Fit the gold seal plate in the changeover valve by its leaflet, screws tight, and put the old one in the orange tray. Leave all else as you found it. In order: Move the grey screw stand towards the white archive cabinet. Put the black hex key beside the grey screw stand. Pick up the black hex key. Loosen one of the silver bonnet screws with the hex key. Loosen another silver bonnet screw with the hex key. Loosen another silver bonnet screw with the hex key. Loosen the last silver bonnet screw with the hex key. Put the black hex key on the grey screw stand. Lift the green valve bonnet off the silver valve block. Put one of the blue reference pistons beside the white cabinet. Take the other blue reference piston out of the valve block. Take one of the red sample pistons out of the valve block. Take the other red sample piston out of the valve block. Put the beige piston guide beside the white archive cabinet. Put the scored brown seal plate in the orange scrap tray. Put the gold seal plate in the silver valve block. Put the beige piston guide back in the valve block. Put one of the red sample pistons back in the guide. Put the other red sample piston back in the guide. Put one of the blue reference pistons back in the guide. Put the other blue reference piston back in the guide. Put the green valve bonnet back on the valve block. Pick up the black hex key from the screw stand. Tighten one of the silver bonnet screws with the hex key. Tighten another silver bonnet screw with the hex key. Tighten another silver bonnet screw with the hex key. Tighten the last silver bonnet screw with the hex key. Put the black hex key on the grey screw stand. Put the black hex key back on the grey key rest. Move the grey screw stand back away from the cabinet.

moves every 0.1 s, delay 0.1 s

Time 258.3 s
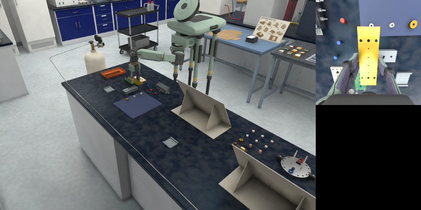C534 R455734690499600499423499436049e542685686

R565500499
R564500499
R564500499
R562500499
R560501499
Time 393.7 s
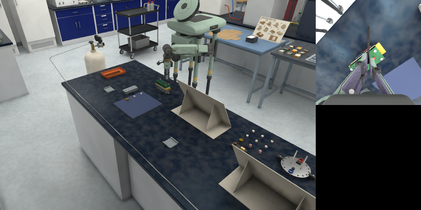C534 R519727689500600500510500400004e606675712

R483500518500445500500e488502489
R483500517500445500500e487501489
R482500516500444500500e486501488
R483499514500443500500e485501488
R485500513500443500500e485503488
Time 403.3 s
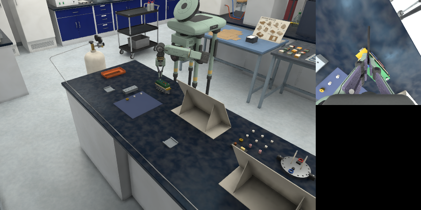C534 R506730705500600500599500488004e595687698

R503501498500562500500e502502501
R503501497499561500500e503503501
R502500497500560500500e501503500
R501500496500561500500e501499501
R500500496499562500500e500497501
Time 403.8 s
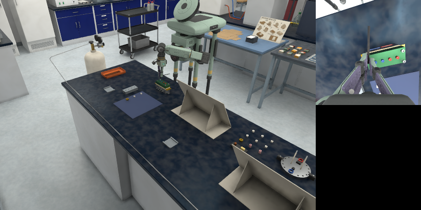C534 R508730704500600500532500405004e596689699

R500500496499561500500e500497501
R499500496499561500500e500496501
R498500497500562500500e499498500
R497500497500561500500e499494501
R497500498500560500500e498494501
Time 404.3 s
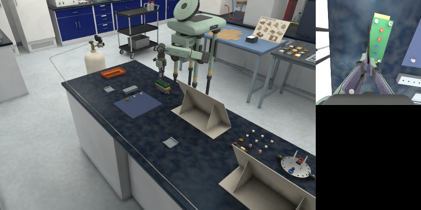C534 R508730702500600500428500431004e596687699

R497500499499561501500e496501498
R496500499499560501500e498501498
R496500500499561500500e496498498
R496501501499562500500e495501497
R497501502500561500500e497500498
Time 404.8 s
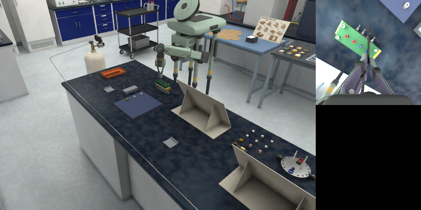C534 R506730702500600500406500534004e595686698

R497501502500558500500e497504497
R498500502500547500500
R499500501500530501500
R500498500500513501500
R500495500500498500500
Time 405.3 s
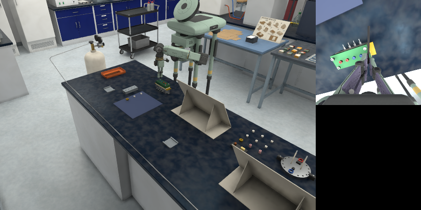C534 R505730703500600500468500595004e592690696

R500495499500474500500e504483507
R501498498500453500500e508473513
R503500497500444500500e508475514
R503500498500442500500
R503500499500442501500e506481513
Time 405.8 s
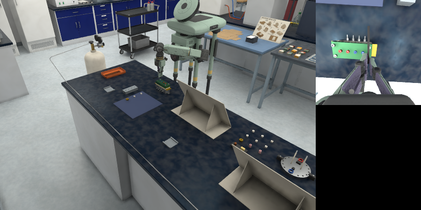C534 R505729702500600500424500565004e595682700

R504500499500442500500e505492507
R504500500500442500500e504502502
R503500501500443500500e502502501
R503499502500443500500e503499502
R503499502500441500500e503498503
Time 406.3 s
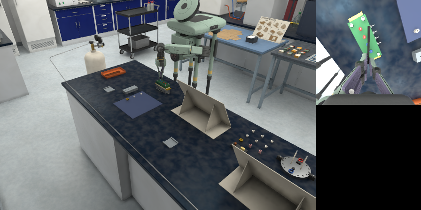C534 R507729702500600500406500465004e597677704

R502500503500442500500e503496504
R501501503500441500500e502499502
R501500503500441500500e501501500
R500500503500442500500e501500500
R499500503500442500500e500500499
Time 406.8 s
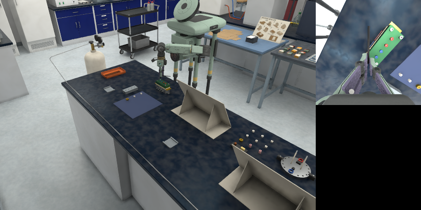C534 R508729703500600500486500401004e598677705

R499500503500441500500e499502498
R498500503500443500500e499504497
R497500503500442500500e498500498
R497500502500441500500e498497500
R497500501500442500500e497499498
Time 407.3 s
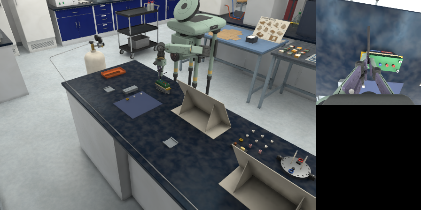C534 R507729705500600500580500440004e597677704

R497500500500441500500e497505495
R496500499500441500500e497501497
R497500499500441500500e497499499
R497499499500444500500e498496500
R498499498500456500500
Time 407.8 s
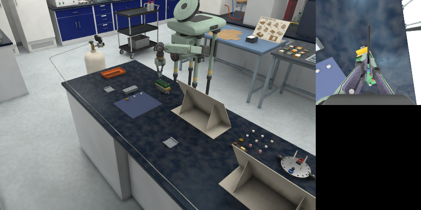C534 R506729705500600500591500541004e595677703

R499501498500470500500e499497501
R500504499500484500500e500510495
R500506500e500515492
hold
hold
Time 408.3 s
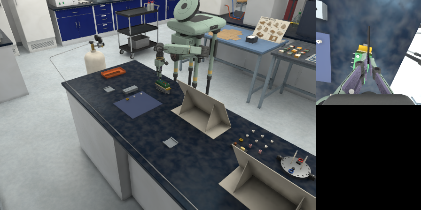C534 R505730705500600500561500579004e595678702

R500501500
hold
R500501500500502500500
R501501500500514500500
R501500501500528500500
R502500501500544500500
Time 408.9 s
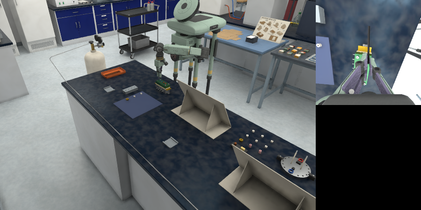C534 R505730705500600500571500570004e595679701

R503500501500555500500e499521492
R503500500500560500500e501515495
R504500500500560500500e503505500
R504501499500561500500e504501502
R504501498500562500500e503503501
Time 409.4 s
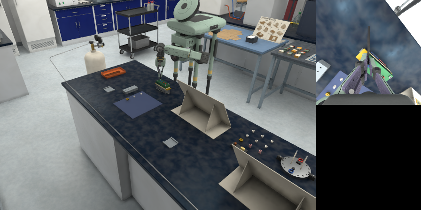C534 R507730705500600500597500476004e595688698

R503501497500562500500e503500502
R502501497499560500500e503497503
R502501496499561500500e502500501
R501501496499561500500e502500501
R500501496500561500500e501497502
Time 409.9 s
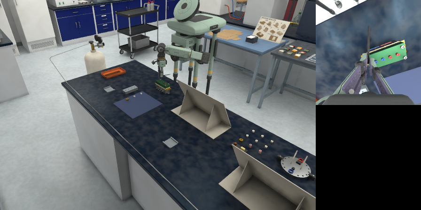C534 R508730704500600500520500402004e596688699

R500501496500560500500e500498501
R499501496499561500500e499501499
R498501496499561500500e499497500
R497501497500561500500e498495500
R497501497500561500500e497498499
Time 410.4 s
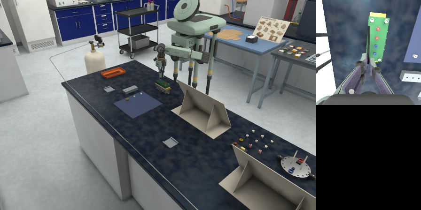C534 R508730702500600500421500439004e596688699

R497501498499561500500e498496500
R496501499499561500500e497501497
R496501500499560500500e496501497
R496501501499561500500e498495500
R497501501500561501500e497504497
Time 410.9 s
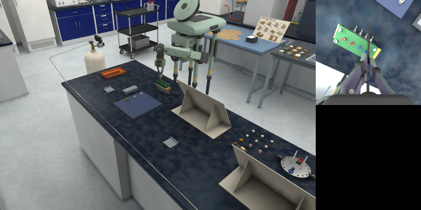C534 R506730702500600500410500544004e594687698

R498501502500559501500e497508496
R498501502500546500500e498502498
R499500501499530500500
R499498500
R500495499500498500500
